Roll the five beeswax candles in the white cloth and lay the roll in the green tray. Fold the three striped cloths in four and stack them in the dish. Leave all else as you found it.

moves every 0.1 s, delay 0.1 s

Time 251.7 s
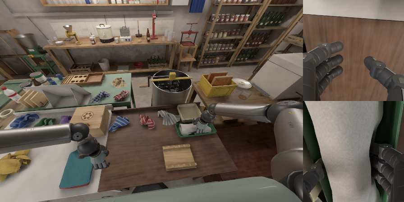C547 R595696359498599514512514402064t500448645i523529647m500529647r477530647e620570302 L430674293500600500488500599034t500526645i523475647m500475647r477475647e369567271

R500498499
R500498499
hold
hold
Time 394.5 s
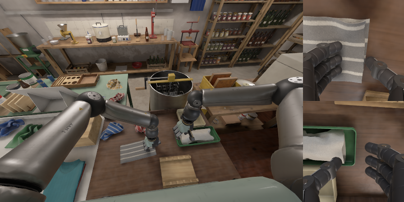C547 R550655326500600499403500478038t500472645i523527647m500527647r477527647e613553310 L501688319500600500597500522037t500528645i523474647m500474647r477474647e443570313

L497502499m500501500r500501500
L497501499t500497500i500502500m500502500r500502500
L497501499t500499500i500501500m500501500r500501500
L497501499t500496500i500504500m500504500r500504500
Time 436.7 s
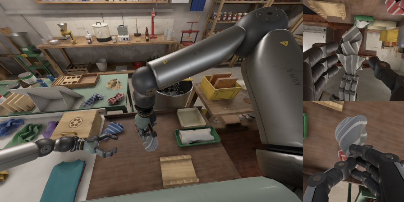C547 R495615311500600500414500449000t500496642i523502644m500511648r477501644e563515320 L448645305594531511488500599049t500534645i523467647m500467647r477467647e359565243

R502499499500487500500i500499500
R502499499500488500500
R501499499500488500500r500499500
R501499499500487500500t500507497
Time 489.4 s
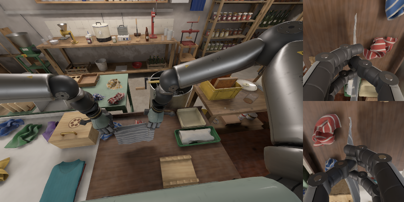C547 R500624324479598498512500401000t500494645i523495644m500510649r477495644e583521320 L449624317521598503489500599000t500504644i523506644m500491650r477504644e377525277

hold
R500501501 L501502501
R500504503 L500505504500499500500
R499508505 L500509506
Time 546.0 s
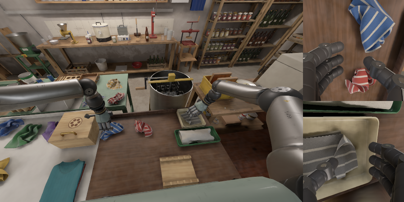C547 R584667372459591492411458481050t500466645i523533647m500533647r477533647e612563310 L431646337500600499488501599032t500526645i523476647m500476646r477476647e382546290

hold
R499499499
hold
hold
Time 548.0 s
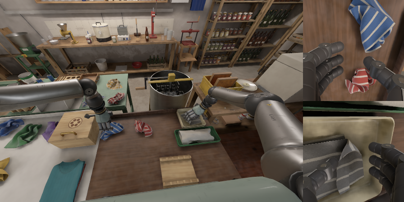C547 R581679372459591491411458481050t500466645i523533647m500533647r477533647e606571312 L431646337500600499488501599032t500526645i523476647m500476646r477476647e382546290

R490499501
R491499502
R491499504
R493499505
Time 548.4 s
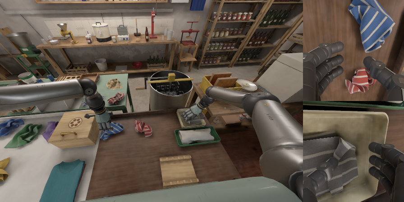C547 R577679374459591491411458481050t500466645i523533647m500533647r477533647e604571314 L431646337500600499488501599032t500526645i523476647m500476646r477476647e382546290

R493499506
R493499506
R493499505
R494499506
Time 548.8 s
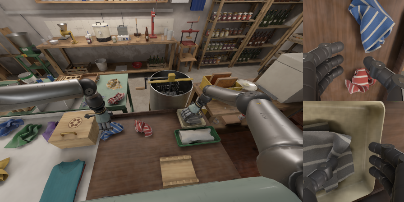C547 R574679377459591491411458481050t500466645i523533647m500533647r477533647e599572316 L431646337500600499488501599032t500526645i523476647m500476646r477476647e382546290

R494499507
R495499507e483503507
R496498507
R496497507
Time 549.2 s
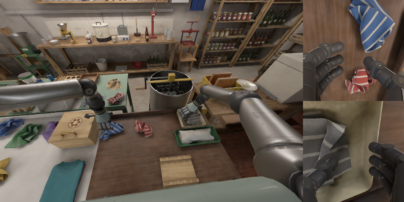C547 R572679381459591491411458482050t500466645i523533647m500533647r477533647e593573319 L431646337500600499488501599032t500526645i523476647m500476646r477476647e382546289

R496498507
R496499507
R496498507
R496497507
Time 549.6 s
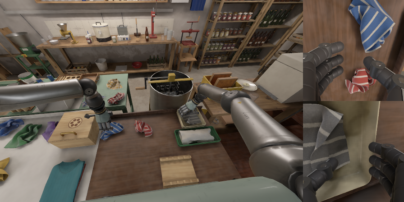C547 R570679385459591491411458482050t500466645i523533647m500533647r477533647e585576321 L431646337500600499488501599032t500526645i523476647m500476646r477476647e382546289

R496495505
R496492503
R497489501
R498489499
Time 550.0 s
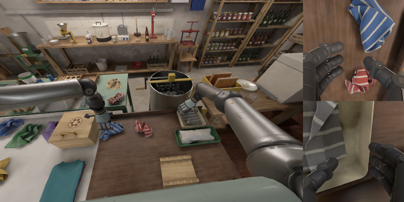C547 R569676387459591491411458482050t500466645i523533647m500533647r477533647e582576322 L431646337500600499488501599032t500526645i523476647m500476646r477476647e382546289

R498489498
R498489499
R498490499
R497490498
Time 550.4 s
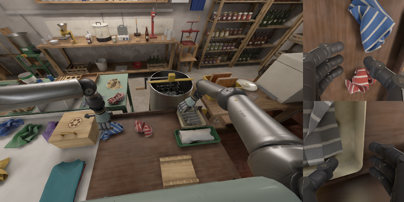C547 R568672388459591491411458482050t500466645i523533647m500533647r477533647e584572322 L431646337500600499488501599032t500526645i523476647m500476646r477476647e382546289

R497489498
R498489497
R498490496
R497490495
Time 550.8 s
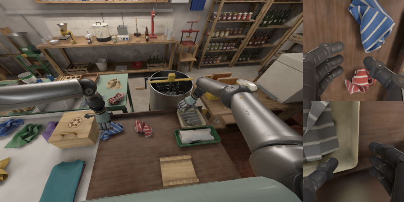C547 R567668388459591491411458481050t500466645i523533647m500533647r477533647e587568322 L431646337500600499488501599032t500526645i523476647m500476646r477476647e382546289

R497490494
R497490494
R497490494
R496491493
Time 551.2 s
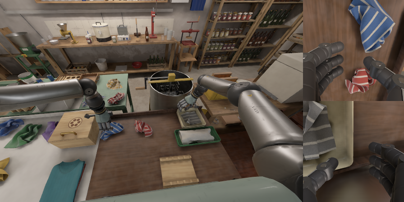C547 R566664386459591491411458481050t500466645i523533647m500533647r477533647e591565321 L431646337500600499488501599032t500526645i523476647m500476646r477476647e382546289

R497491493
R497490494
R497490494
R496490494
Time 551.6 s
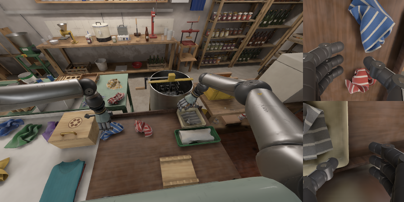C547 R564660384459591491411458481050t500466645i523533647m500533647r477533647e596561320 L431646337500600499488501599032t500526645i523476647m500476646r477476647e382546289

R497491495
R497491495
R497492495
R498492495
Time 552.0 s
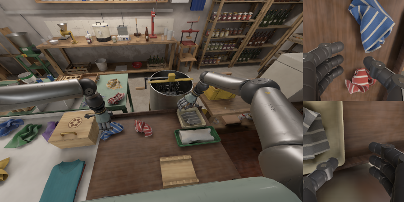C547 R563657383459591491411458481050t500466645i523533647m500533647r477533647e599559318 L431646337500600499488501599032t500526645i523476647m500476646r477476647e382546289

R498494495
R499496497
R499497498
hold
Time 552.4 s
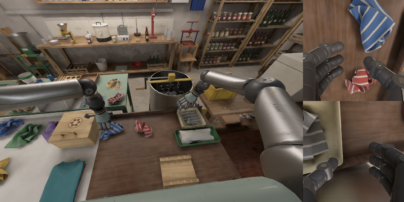C547 R563655382459591491411458481050t500466645i523533647m500533647r477533647e600558318 L431646337500600499488501599032t500526645i523476647m500476646r477476647e382546290

hold
hold
R502501498500502500500t500497500i500503500m500503500r500503500
R505503498500505500500t500495500i500505500m500505500r500505500
R509505497500507500500
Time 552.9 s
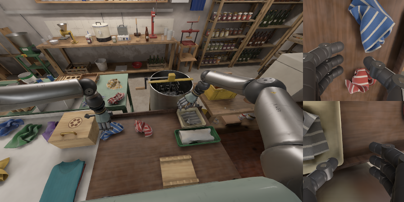C547 R564656382459591492411458484054t500464645i523534647m500535647r477535647e602559317 L431646337500600499488501599032t500526645i523476647m500476646r477476647e382546289

R512507497500509500500
R515509497500511500500
R517510497501512500500
R517511496501512501500
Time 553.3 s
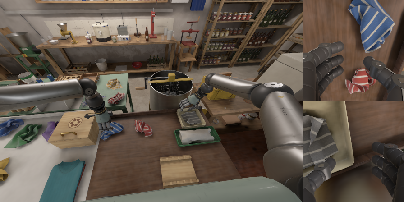C547 R570660382458591499409458498059t500461645i523537647m500538647r477538647e608562313 L431646337500600499488501599032t500526645i523476647m500476646r477476647e382546289

R517511496500513501500
R517510497500513500500
R516510498500513500500
R515509498501511500500
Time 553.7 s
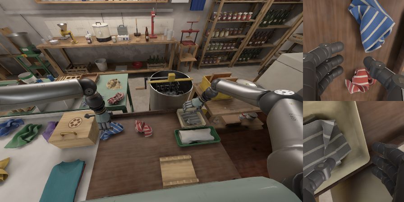C547 R578665382458590507411457516060t500461645i523537647m500538647r477538647e614566308 L431646337500600499488501599032t500526645i523476647m500476646r477476647e382546290

R513508497501509500500
R509505497500507500500
R506503498500506500500
R503501499
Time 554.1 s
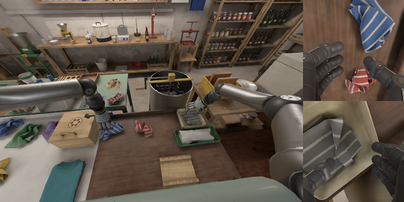C547 R583668382459590512414457527060t500461645i523537647m500538647r477538647e618568304 L431646337500600499488501599032t500526645i523476647m500476646r477476647e382546290

hold
hold
R499500499
R499502499
R499504498
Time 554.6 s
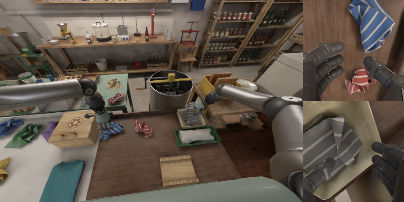C547 R583669382459590513414457527060t500461645i523537647m500538647r477538647e618568304 L431646337500600499488501599032t500526645i523476647m500476646r477476647e382546290

R499506498
R499507499
R499508499
R499509499
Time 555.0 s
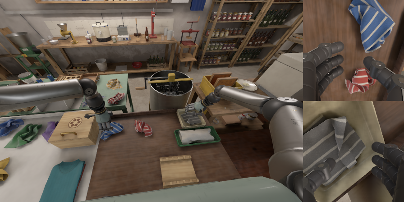C547 R583672381459590513414457527060t500461645i523537647m500538647r477538647e616570305 L431646337500600499488501599032t500526645i523476647m500476646r477476647e382546290

R499509499500500499500
R498508498
R499508498
R498508499
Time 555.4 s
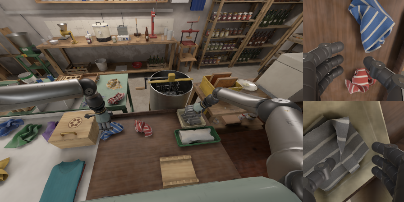C547 R582677381460591512413458527060t500461645i523537647m500538647r477538647e615572306 L431646337500600499488501599032t500526645i523476647m500476646r477476647e382546290

R497508500
R494505502
R492501503
R490499503
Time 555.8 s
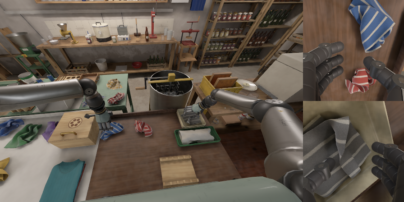C547 R580680383460591512413458527060t500461645i523537647m500538647r477538647e612574307 L431646337500600499488501599032t500526645i523476647m500476646r477476647e382546290

R491499502
R491498503
R490498503
R490498503
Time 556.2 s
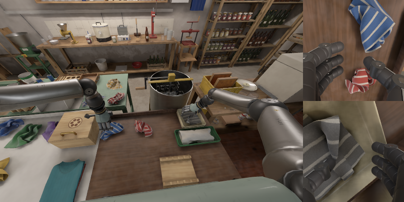C547 R576680384460591512413458527060t500461645i523537647m500538647r477538647e610575309 L431646337500600499488501599032t500526645i523476647m500476646r477476647e382546290

R490499503
R490498503
R490498502
R491498502
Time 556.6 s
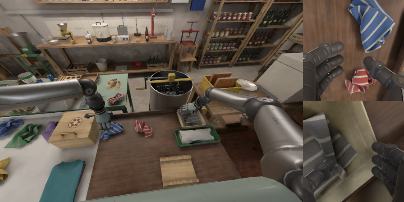C547 R572679386460591512413458527060t500461645i523537647m500538647r477538647e607575310 L431646337500600499488501599032t500526645i523476647m500476646r477476647e382546290

R490498502
R490498502
R490497502
R490497502
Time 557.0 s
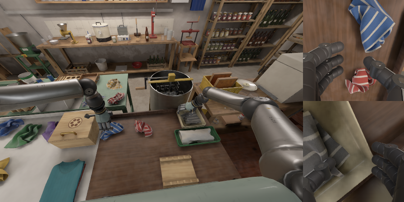C547 R568679387460591512413458527060t500461645i523537647m500538647r477538647e605575312 L431646337500600499488501599032t500526645i523476647m500476646r477476647e382546290

R491496501
R492494500
R493492500
R495491499
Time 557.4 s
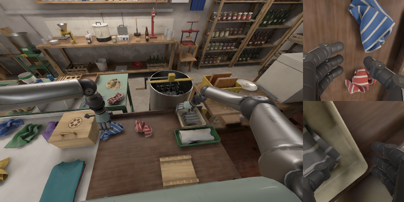C547 R564677388460591512413458527060t500461645i523537647m500538647r477538647e604575312 L431646337500600499488501599032t500526645i523476647m500476646r477476647e382546290

R497490499
R498489498
R498489498
R498489499
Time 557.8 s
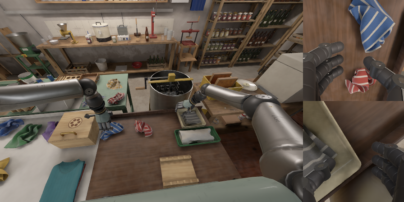C547 R563673388460591512413458527060t500461645i523537647m500538647r477538647e606573312 L431646337500600499488501599032t500526645i523476647m500476646r477476647e382546290

R497489499
R497489498500499500500
R498490497500498499500
R498490495500497498500e499491502
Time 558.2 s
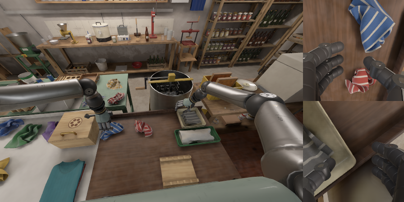C547 R562668388460591512413458526060t500461645i523537647m500538647r477538647e607570312 L431646337500600499488501599032t500526645i523476647m500476646r477476647e382546290

R498490494500496498500e498490504
R497490494500495498500
R497491494499495497500
R497491493499495497500
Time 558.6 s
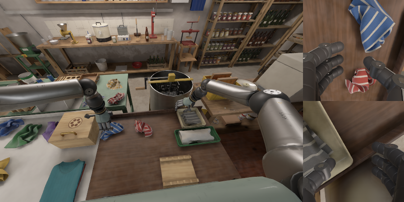C547 R562665386463592509410462520060t500461645i523537647m500538647r477538647e608566313 L431646337500600499488501599032t500526645i523476647m500476646r477476647e382547290

R497490493500495497500
R498491493500495497500
R498491494499495498500
R497491494499495498500
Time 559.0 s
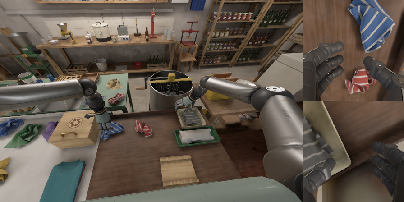C547 R561661383466594506407466513060t500461645i523537647m500538647r477538647e608563313 L431646337500600499488501599032t500526645i523476647m500476646r477476647e382547290

R497491493500494497500
R497490493500494497500
R498491494499495497500
R497491493499495497500
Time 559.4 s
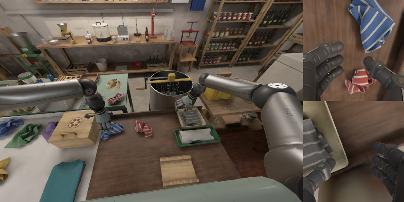C547 R560658381470595502405470505060t500461645i523537647m500538647r477538647e607560314 L431646337500600499488501599032t500526645i523476647m500476646r477476647e382547290

R497491494500495497500
R498492494500496498500
R498493495499496498500
R499494496499497498500
